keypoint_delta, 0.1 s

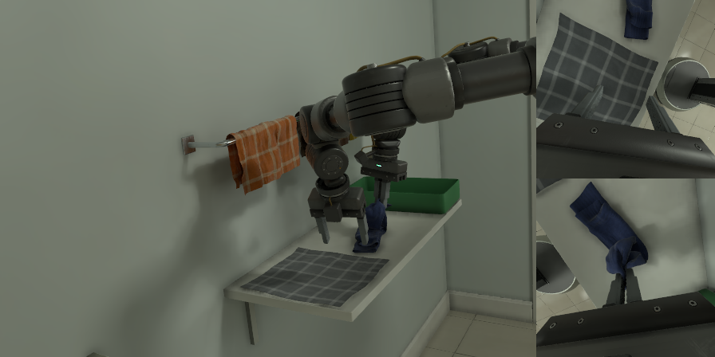R 245 441 1419, -16 99 1, -72 -12 69, 5. L 118 428 1161, 14 94 30, 92 0 -40, 76. Base. Camera 1339, -3 23 97, 99 12 0

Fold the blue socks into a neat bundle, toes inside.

R502499501503501498498500505 B500500500
